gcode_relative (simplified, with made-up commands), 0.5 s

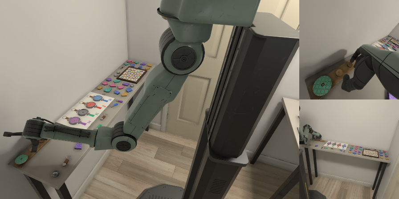R 713 22 39, 30 10 -95, 34 -94 0, 33, tips 21 20 134, 21 92 135, 8 52 89, -13 49 79. Base. Camera 79 523 787, 13 -79 -60, -98 -18 3

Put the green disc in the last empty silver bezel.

G91 G1 X22.0 Y79.1 Z-0.6 A0.5 B-1.3 C1.0 S33.2
